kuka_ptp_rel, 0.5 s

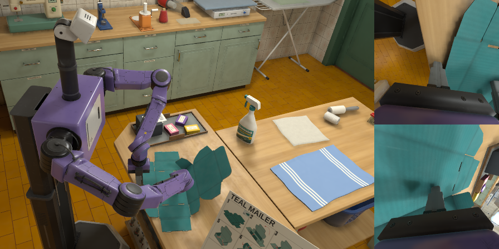R joints 79 25 70 83 -45 -46 16, 479 36 868, -13 62 -77, -48 64 60, 0. L joints 92 19 59 120 -83 -74 47, 306 22 868, 0 0 -100, 98 21 0, 0. Torso joints 823. Base. Camera 495 -1104 2111, 0 79 -62, 99 7 9

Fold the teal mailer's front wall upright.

L: PTP_REL {A1 0.10, A2 1.09, A3 -0.12, A4 -1.26, A5 0.51, A6 0.47, A7 -2.65}
